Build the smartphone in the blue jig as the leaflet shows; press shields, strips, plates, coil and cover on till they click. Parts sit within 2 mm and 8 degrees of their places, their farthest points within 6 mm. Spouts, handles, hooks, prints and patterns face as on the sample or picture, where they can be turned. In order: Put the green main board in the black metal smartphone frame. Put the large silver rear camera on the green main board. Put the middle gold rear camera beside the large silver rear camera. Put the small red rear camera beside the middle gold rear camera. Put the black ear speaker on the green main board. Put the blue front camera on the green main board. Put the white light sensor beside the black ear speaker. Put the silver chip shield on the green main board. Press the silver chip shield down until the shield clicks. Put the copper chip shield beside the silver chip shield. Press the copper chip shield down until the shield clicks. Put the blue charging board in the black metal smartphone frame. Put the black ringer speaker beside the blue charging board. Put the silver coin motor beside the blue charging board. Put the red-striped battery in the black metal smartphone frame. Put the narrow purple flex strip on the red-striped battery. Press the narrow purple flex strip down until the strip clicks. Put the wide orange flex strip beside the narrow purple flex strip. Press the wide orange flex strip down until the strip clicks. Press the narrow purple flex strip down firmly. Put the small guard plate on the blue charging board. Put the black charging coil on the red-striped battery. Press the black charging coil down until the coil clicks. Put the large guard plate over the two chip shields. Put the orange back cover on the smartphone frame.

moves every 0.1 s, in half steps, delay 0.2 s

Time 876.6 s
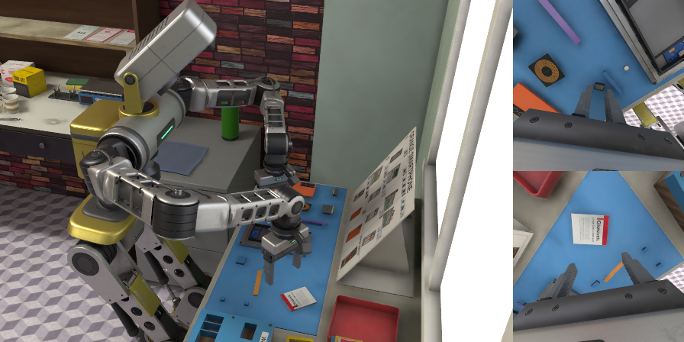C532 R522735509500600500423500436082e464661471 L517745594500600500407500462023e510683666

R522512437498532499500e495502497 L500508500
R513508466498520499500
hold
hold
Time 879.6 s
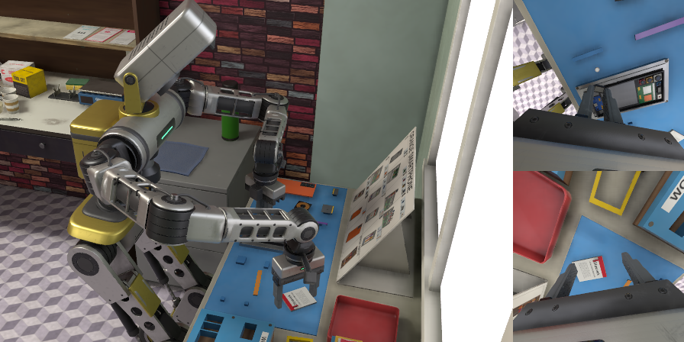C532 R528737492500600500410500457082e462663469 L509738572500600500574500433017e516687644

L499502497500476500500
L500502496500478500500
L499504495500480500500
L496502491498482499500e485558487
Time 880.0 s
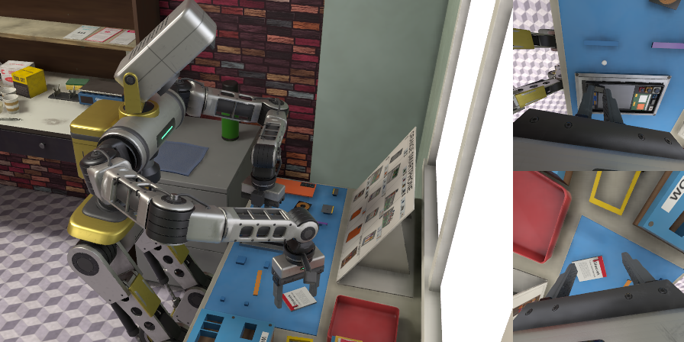C532 R528737492500600500410500457082e462663469 L508739569500600500591500459017e516689640

L499504495500482500500e463612481
L499512502500486500500e464594486
L500514504e481540496
L502508501
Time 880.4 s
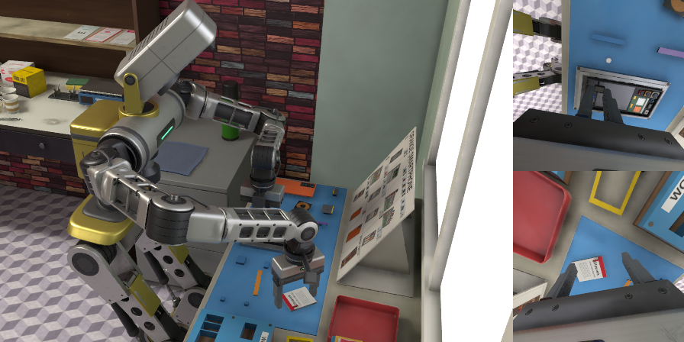C532 R528737492500600500410500457082e462663469 L508740567499600500597500474017e511705637

hold
hold
L500500500
L499506502
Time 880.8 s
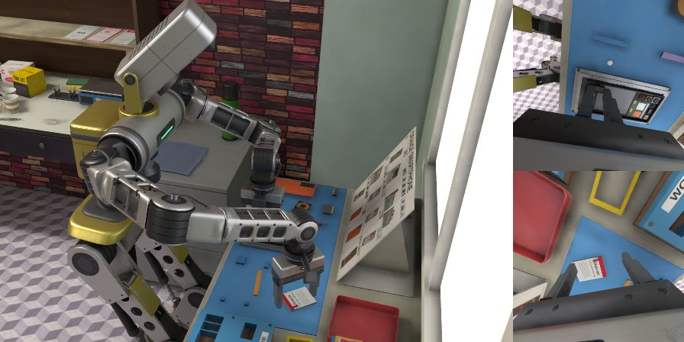C532 R528737492500600500410500457082e462663469 L508742568500600500597500475017e510706637

L499512502
L499510502502500501500
L500504500
hold
hold
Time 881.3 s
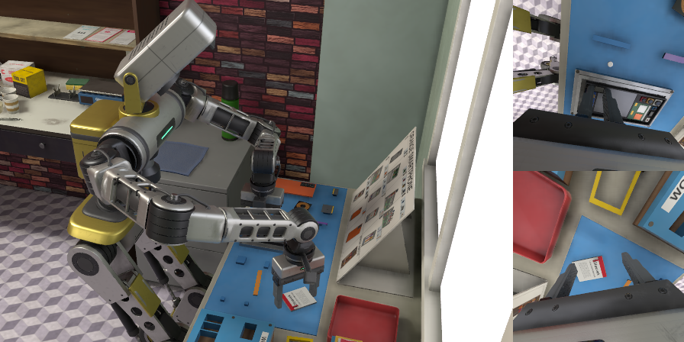C532 R528737492500600500410500457082e462663469 L508743568500600500597500475017e510707638

L500502500500500500503
hold
L500496500
L500488500
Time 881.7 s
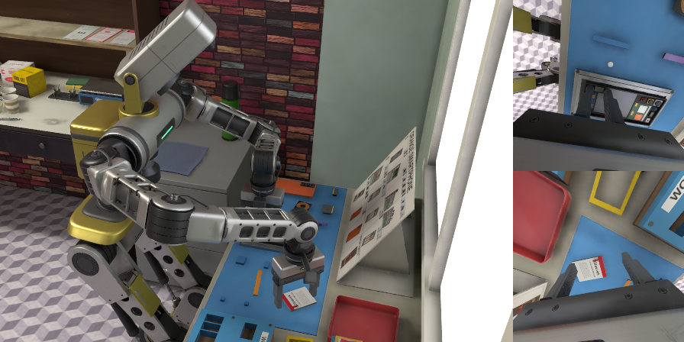C532 R528737492500600500410500457082e462663469 L508743568500600500597500475020e510707638

L516486496
L545492489
L551502488
L529512494
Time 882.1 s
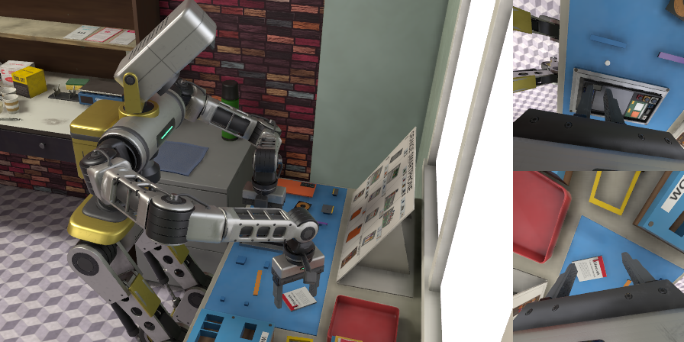C532 R528737492500600500410500457082e462663469 L512741567500600500597500475020e511705636

L503514499
L486508504
L481502505
L481500505
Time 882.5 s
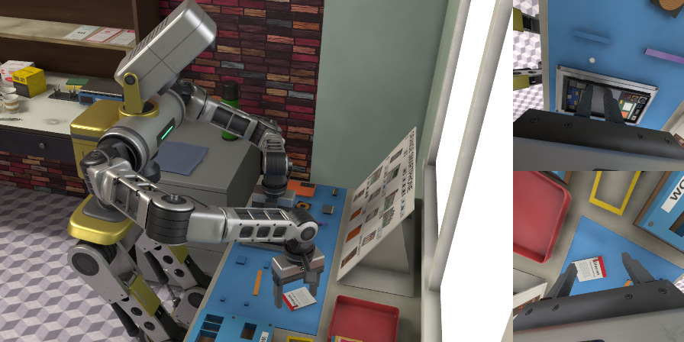C532 R528737492500600500410500457082e462663469 L515744566500600500597500475020e510705636

L489498503
L498492499
L505484503
L506478513
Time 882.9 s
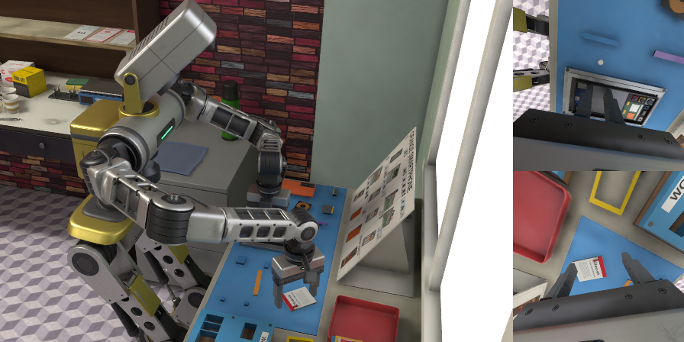C532 R528737492500600500410500457082e462663469 L512743567500600500597500475020e510706637

L504480516
hold
L501498503
hold
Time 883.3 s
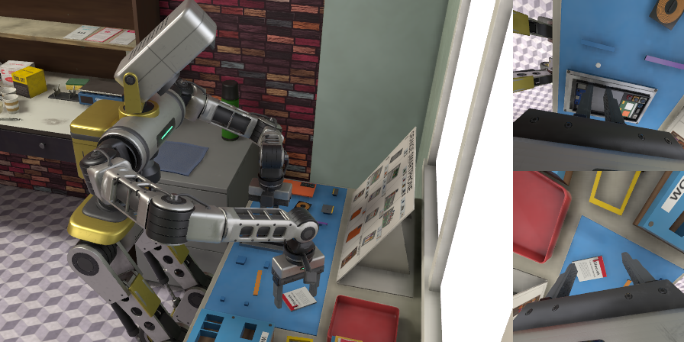C532 R528737492500600500410500457082e462663469 L513739569500600500597500475020e511704638

hold
L499496502500528500495e506486506
L500494504500558500500e515462513
L500492512500570500500
L500494516500570500500e512460523
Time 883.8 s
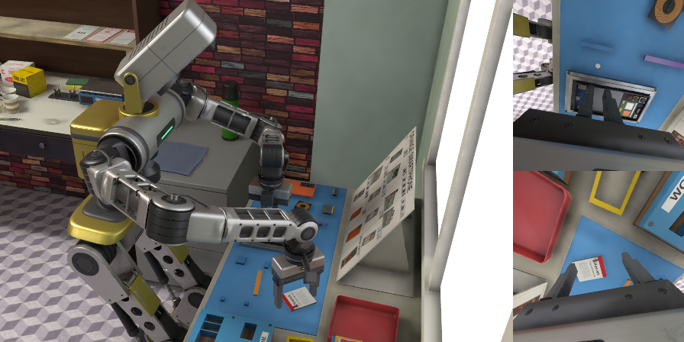C532 R528737492500600500410500457082e462663469 L513739569500600500595500468015e511703639

L498496515500572500500e511458525
L498498515500572500500e507470520
L498500515499570502500e501486522
L500502516499570502500
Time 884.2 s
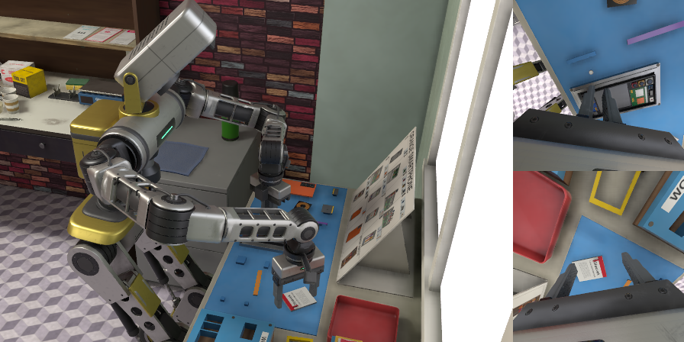C532 R528737492500600500410500457082e462663469 L513738573501600500561500421015e514693644

L500502516500572500500
L498504515500572500500
L498506515502570501500
L498506515502570501500
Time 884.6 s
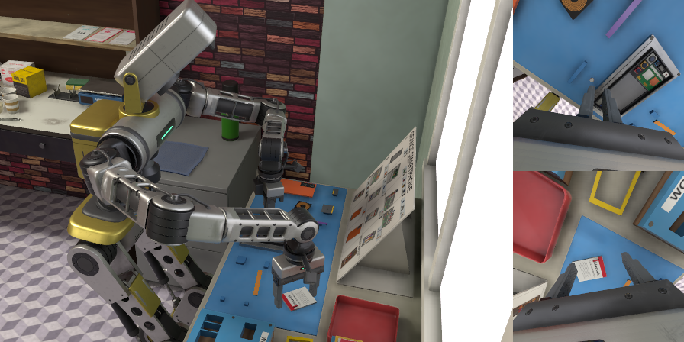C532 R528737492500600500410500457082e462663469 L513738576500600500513500401015e514692648

L499508513500572500500
L499510513500572500500
L499512511500570500500
L500512509500570500500e500492509
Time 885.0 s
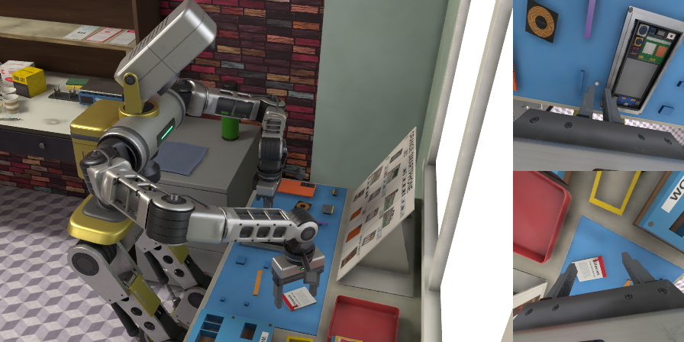C532 R528737492500600500410500457082e462663469 L513739579500600500468500405015e514691650

L500512504500572500500e500492507
L501510503500566500500e501492503
L500512500500542500500
L500514500
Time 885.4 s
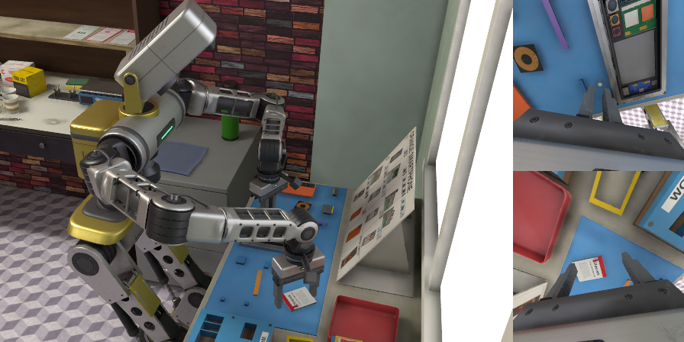C532 R528737492500600500410500457082e462663469 L513742580500600500421500438015e514690653

L498518499
L500518500
L500514500
L500508500500500500500
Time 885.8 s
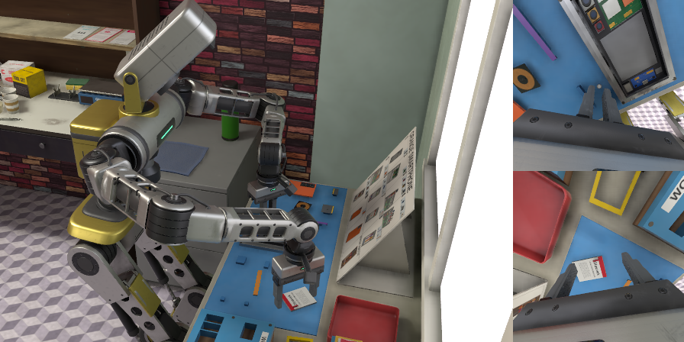C532 R528737492500600500410500457082e462663469 L513745581500600500414500449015e513690653

hold
hold
L500500500
hold
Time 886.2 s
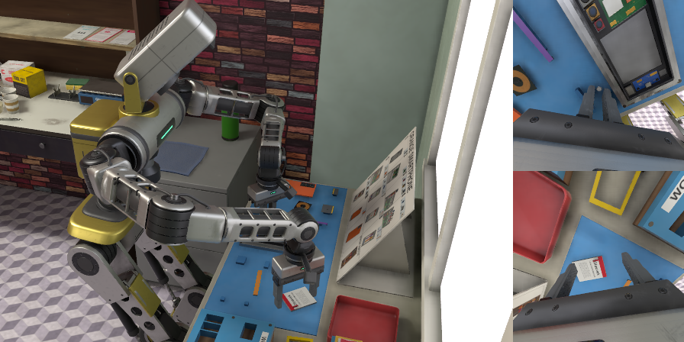C532 R528737492500600500410500457082e462663469 L513747580500600500414500449015e513691653

L500500500500500500493
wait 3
L500496500
L500476500
L499458497500504500500
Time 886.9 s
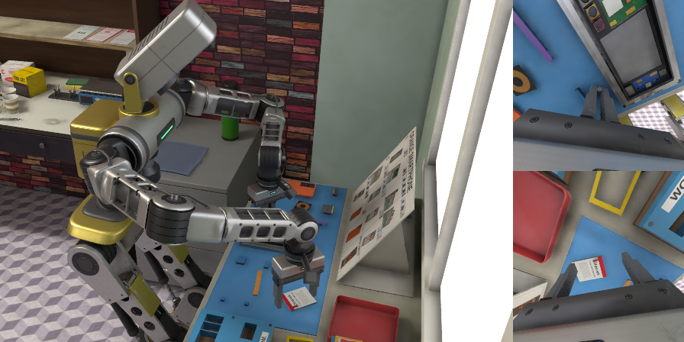C532 R528737492500600500410500457082e462663469 L513747580500600500414500449009e513691653

L493460475500528500500
L484474452500556500500
L474484425500570500500
L468492410500572500500
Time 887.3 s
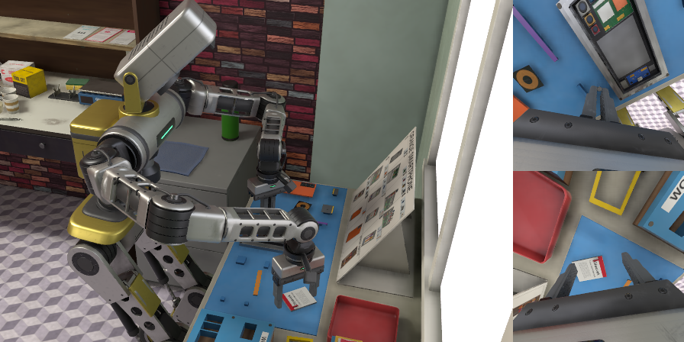C532 R528737492500600500410500457082e462663469 L511740577500600500408500461009e515688647

L472502420500572500500
L481512441500566500500
L490518469500542500500
L496518491
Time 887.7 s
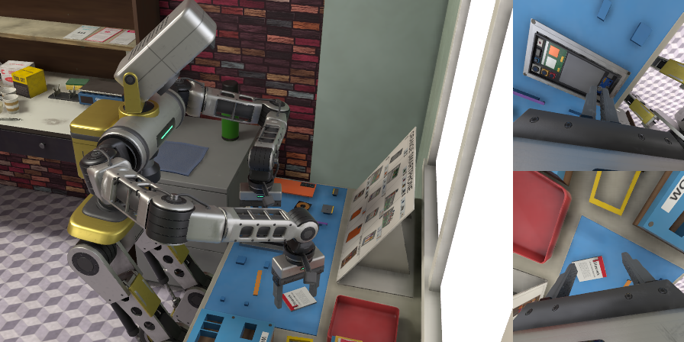C532 R528737492500600500410500457082e462663469 L506739561500600500401500513009e516688630

L500510500
hold
hold
L500506500
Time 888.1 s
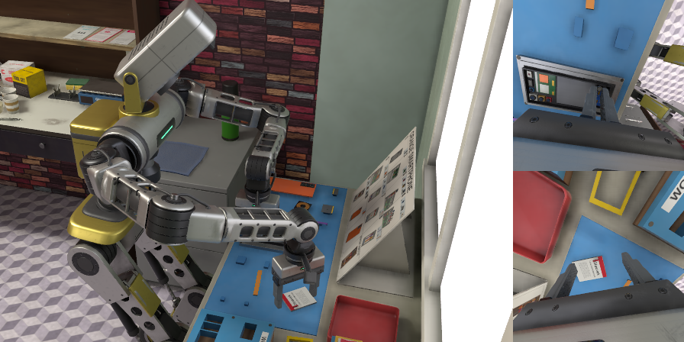C532 R528737492500600500410500457082e462663469 L505742558500600501403500525009e516689629

L500512500
L500510500
hold
hold
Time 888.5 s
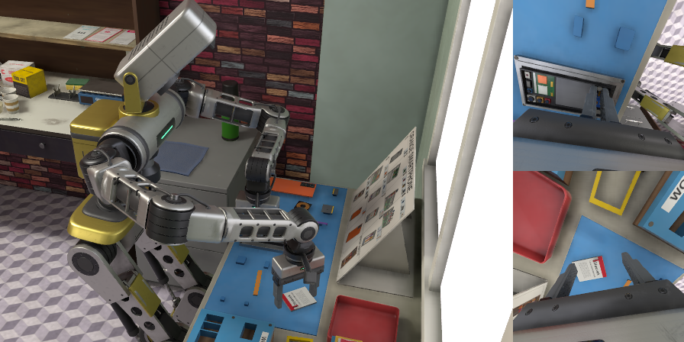C532 R528737492500600500410500457082e462663469 L505743558500600500403500525009e516689629

L500500500500500500503
hold
hold
L500494500e503488502
L503488499e503486502
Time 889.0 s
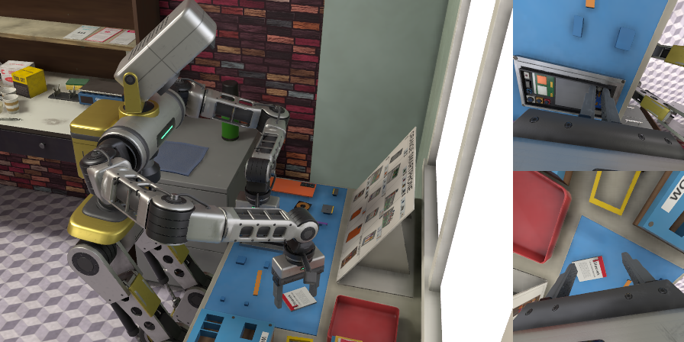C532 R528737492500600500410500457082e462663469 L505743558500600500403500525012e516689629

L524490495
L540496491
L532506493
L511512497
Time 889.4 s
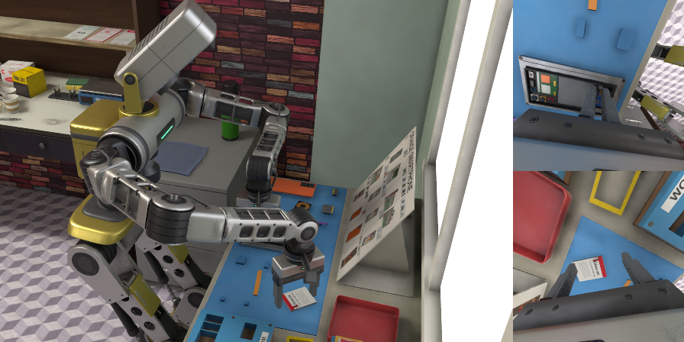C532 R528737492500600500410500457082e462663469 L507742558500600500403500525012e516687629

L494512503
L485506503
L484500504
L486498504
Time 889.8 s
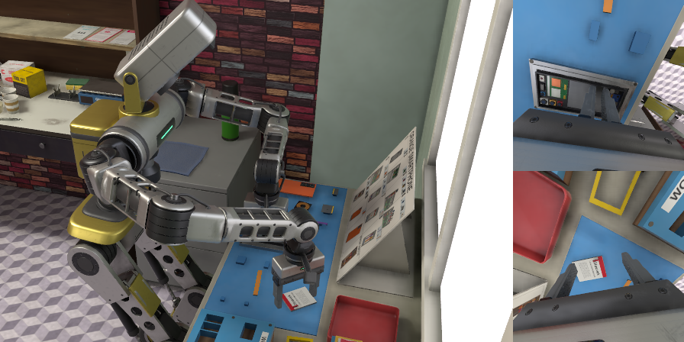C532 R528737492500600500410500457082e462663469 L510744557500600500403500525012e516688629

L496494502
L504488498
L508480493
L507478488
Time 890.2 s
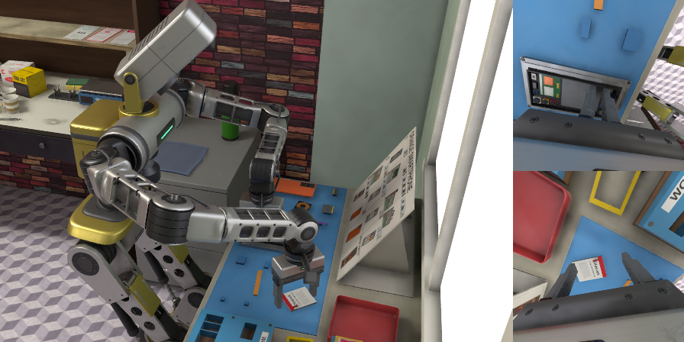C532 R528737492500600500410500457082e462663469 L508743558500600500403500524012e516688629

L505486491
L502494497
hold
hold
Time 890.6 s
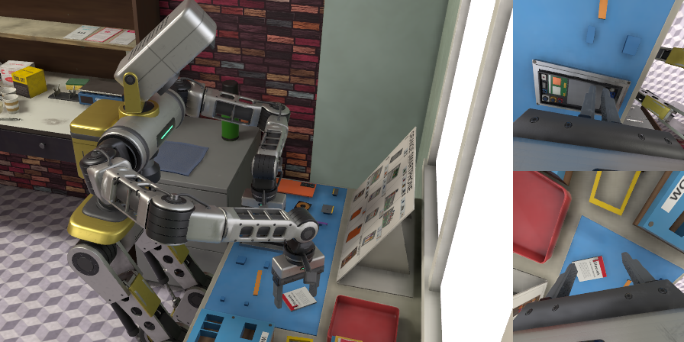C532 R528737492500600500410500457082e462663469 L509739556500600500403500525012e516686627

R506498529 L519490527500474500507
R513498554 L540480555500450500500
R515522559 L557480578498440499500
R510546543 L564488585500440500500
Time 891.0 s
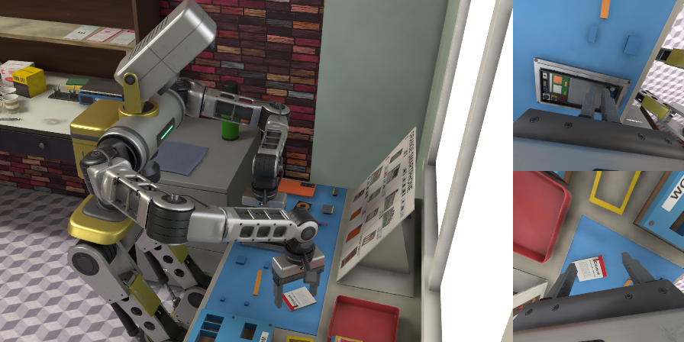C532 R528737494500600500410500457082e463663470 L510739557500600501402500518013e517686629

R504544521 L568494590500440500500e491492585
R500526507 L569494593500438500500e486486584
R500516500500500500500 L566496593500438500500
R500516500 L566498593500440500500
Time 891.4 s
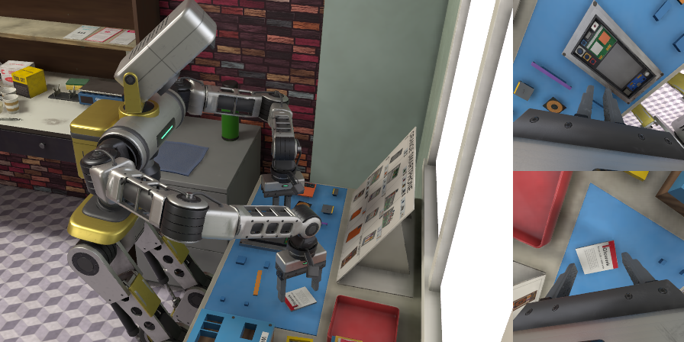C532 R530744504500600500410500457082e468666474 L524736575500600500403500474019e516685647

R501512498 L567500592500440500500
R500508500 L567500592500440500500
L567504592502440501500
R500502500 L566506591502440501500
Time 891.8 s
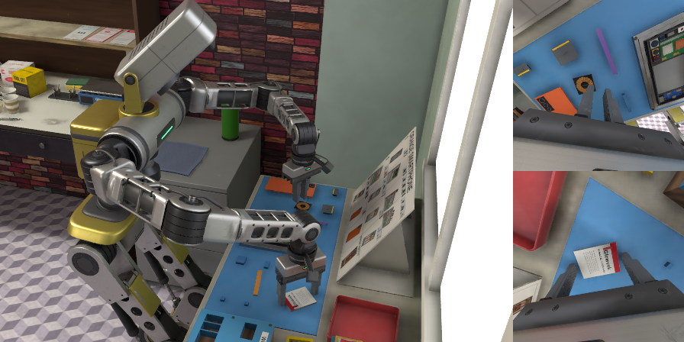C532 R530747504500600500410500457082e469667475 L538735595500600499425500434019e512683662

L554510575501440498500
L540510555501444498500
L521506528501466498500
L508502509500488500500
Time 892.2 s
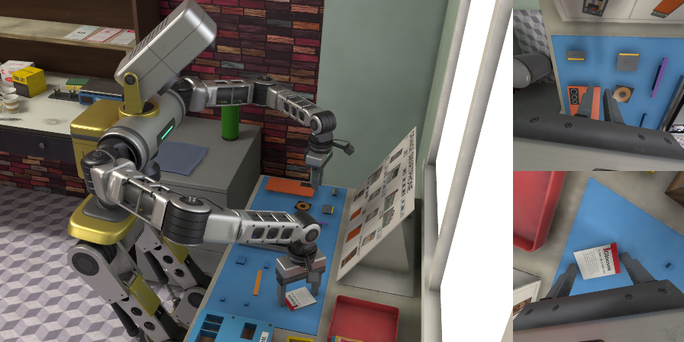C532 R530747504500600500410500457082e469668475 L552736613500600500461500408019e508683670

hold
hold
hold
hold
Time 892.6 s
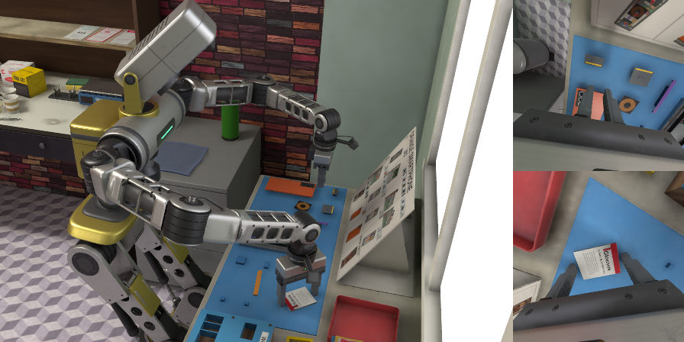C532 R530747504500600500410500457082e469668475 L554737617500600500476500403019e507684671

R500500500500500500486
hold
hold
hold
R500496500
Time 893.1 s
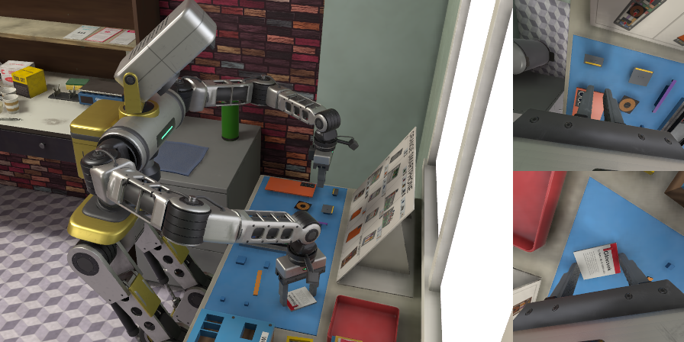C532 R530747504500600500410500457071e469668475 L554737617500600500475500403019e507684671

R500488500
R498478508500484500500
R493472524500454500500
R491474541500434500500
R486480557500428500500
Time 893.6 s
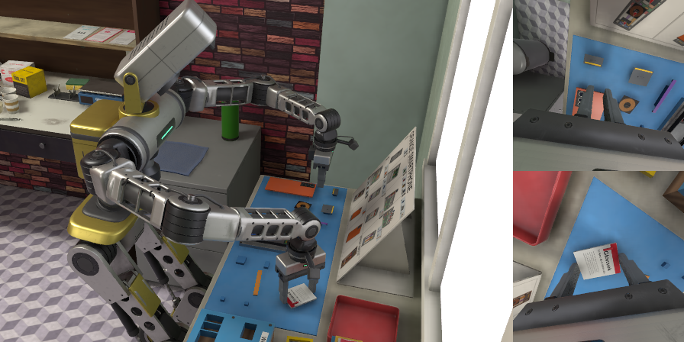C532 R530744506500600500417500444071e468666475 L554737617500600500475500403019e507684671

R484486564500426500500
R482488568500426500500
R483490566500428500500
R483494566502428501500
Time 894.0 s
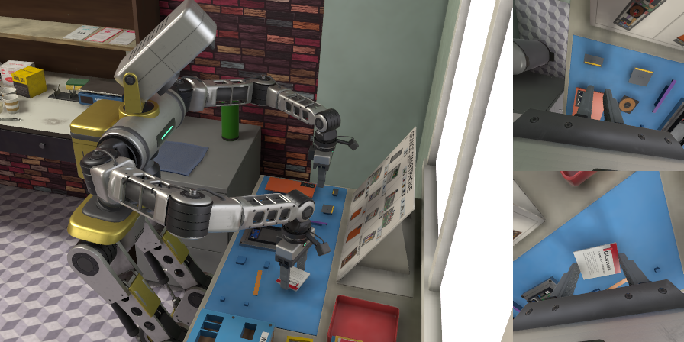C532 R526740519500600500458500409071e471665477 L554737617500600500475500403019e507684671

R483496566502426501500e518494524
R482496568500426500500
R483496566500428500500
R483498566502428501500
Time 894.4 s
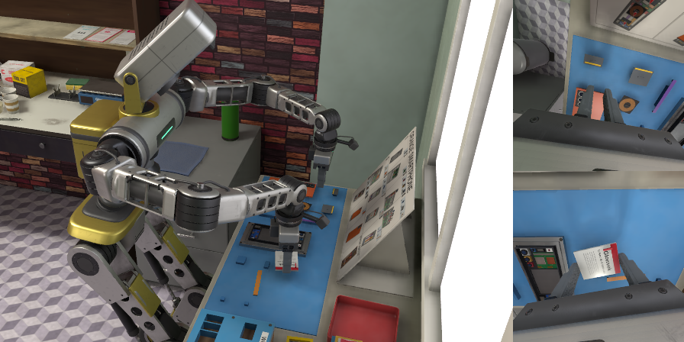C532 R523739531500600500504500400071e474664481 L554737617500600500475500403019e507684671

R483500566502426501500
R482500568501426498500
R482502568501426498500
R483504566500428500500
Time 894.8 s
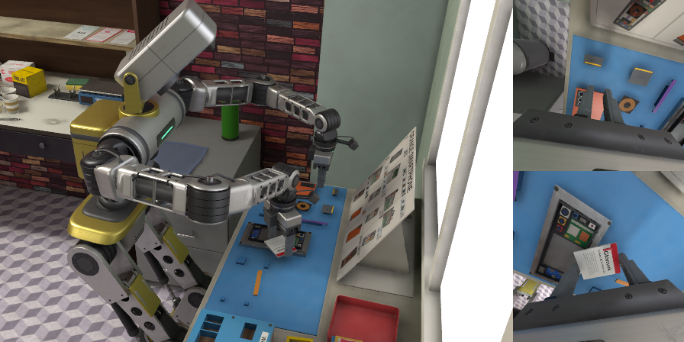C532 R519739547500600500561500420071e480665490 L554737617500600500475500403019e507684671

R485508558500428500500
R488510546500426500500
R493512528500442500500
R498514512500472500500e505500512
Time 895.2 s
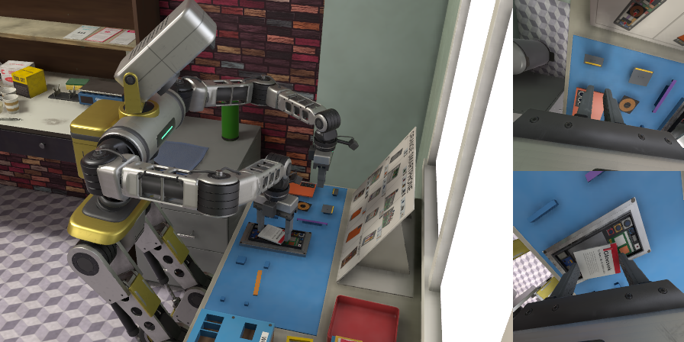C532 R516740559500600500590500457071e483666496 L554737617500600500475500403019e507684671

R499512502e501498503
hold
hold
hold
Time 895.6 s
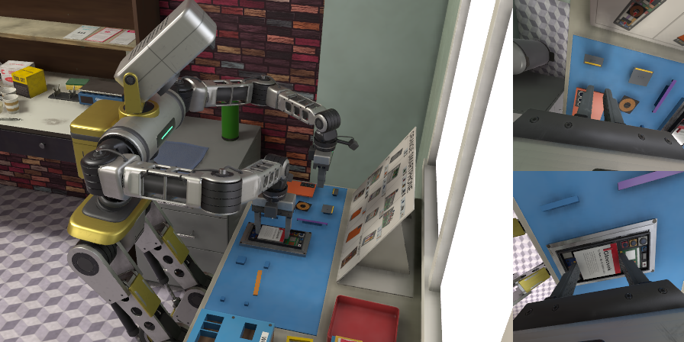C532 R516743561500600500597500475071e485667499 L554737617500600500475500403019e507684671

R500502500
R500504500
hold
hold
R500500500
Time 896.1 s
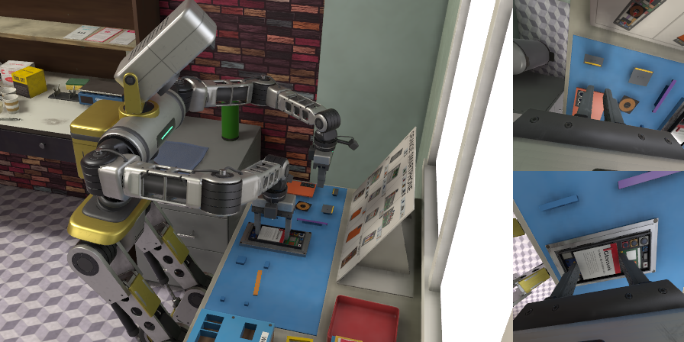C532 R516744561500600500597500475071e485668499 L554737617500600500475500403019e507684671

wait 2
R500500500500498500510
R500500500500498500503
R500496500500500500500
R498488499
R500482500
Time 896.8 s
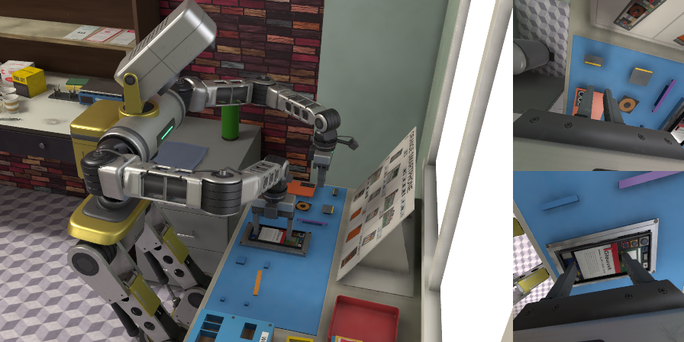C532 R516744561500600500597500476074e485668499 L554737617500600500475500403019e507684671

R500482500
R500488500
R500494500
hold
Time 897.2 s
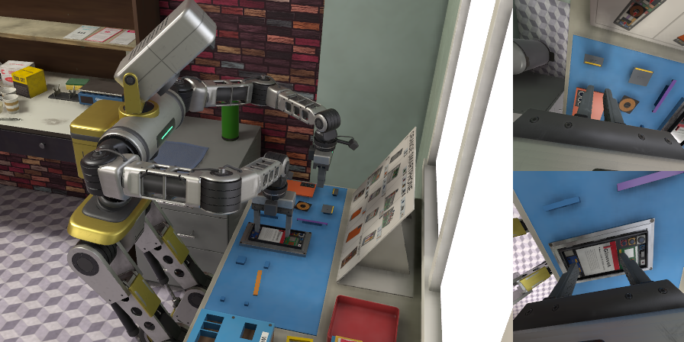C532 R516740561500600500597500475074e484666499 L554737617500600500475500403019e507684671

hold
hold
R493488468500498500460 L491492467e513490482
R484476435500496500460 L482486430
R479476407500496500460 L476488401
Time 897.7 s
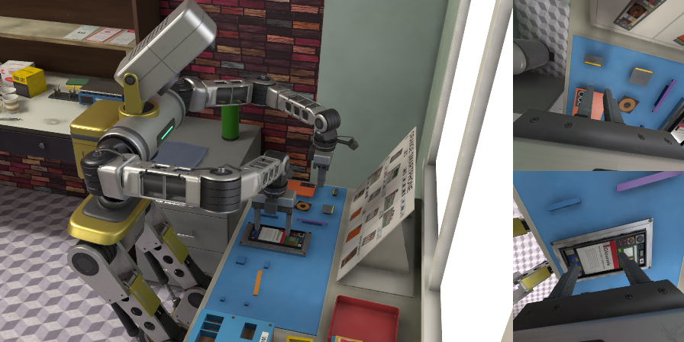C532 R515740561500600500597500476074e483665497 L554737616500600500476500403019e508683670

R476486397500494500486 L475498391
R474492388500494500500 L472512387
R473494386 L473522390
R475496387499496502500e424494424 L479534416
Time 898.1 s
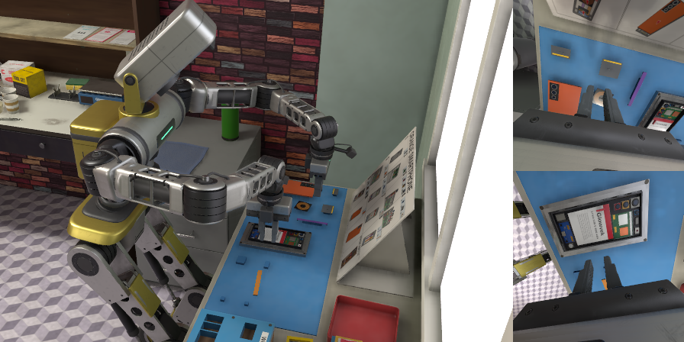C532 R511735541501600500598500479021e472663479 L549735595500600500475500403019e514684656

R474500388499494502500 L487538446
R473504390500494500500 L495532476
R475506391500494500500 L500522493
R480508410499494502500 L500512500
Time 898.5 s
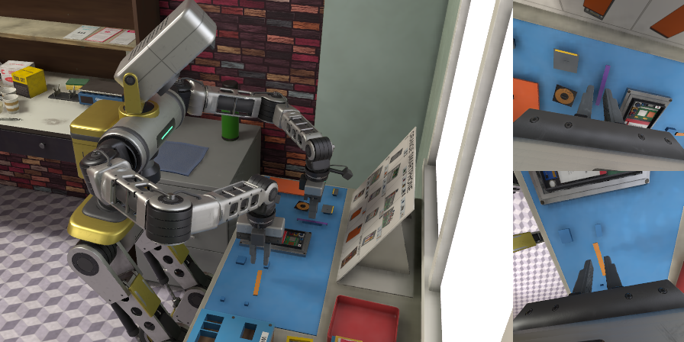C532 R505735517500600500599500483021e454663464 L545742580500600500476500403019e516688645

R487510435499496502500 L499506502
R492508466 L502504501
R497504489 L500506500
L500504500
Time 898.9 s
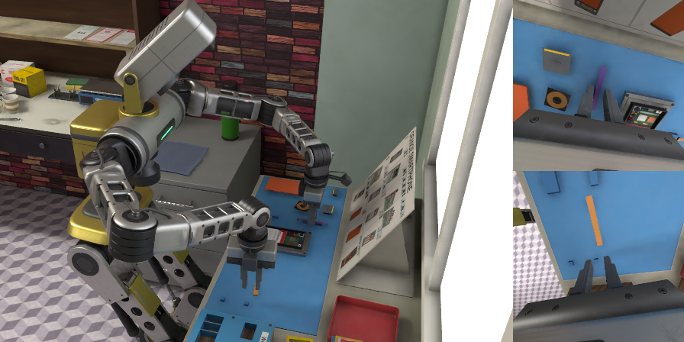C532 R501737499500600501599500486021e444665458 L545745579500600500476500403019e515689645

hold
R500500500
R500500500500498500500
hold
hold
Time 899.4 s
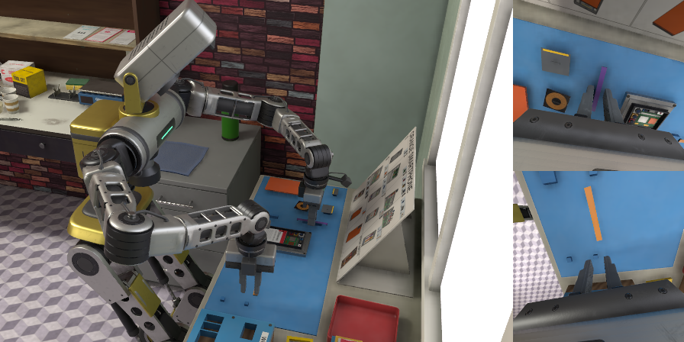C532 R501737499500600500599500486021e444665458 L545745579500600500475500403019e515689645

L500500500500500500490
hold
hold
L500500500500500500497
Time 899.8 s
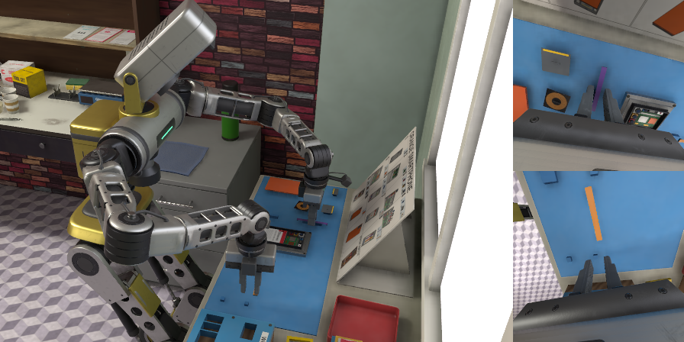C532 R501737499500600500599500487021e444665458 L545745579500600500475500403013e515689645

hold
hold
L500498500
L500492500
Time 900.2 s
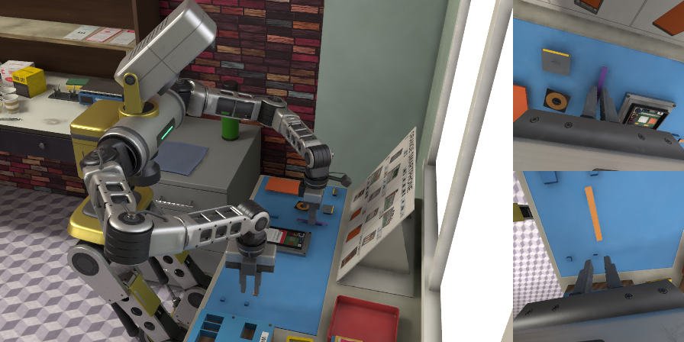C532 R501737499500600500599500487021e444665458 L545745579500600500475500403008e515689645

L497484498
L477476487
L456470472e505484491
L433476460
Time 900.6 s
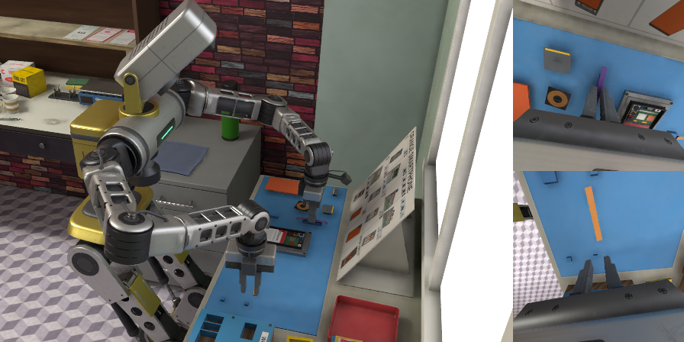C532 R501737499500600500599500487021e444665458 L544743579500600500476500403008e515689645

L419486452
L414496449
L416500450
L431508460
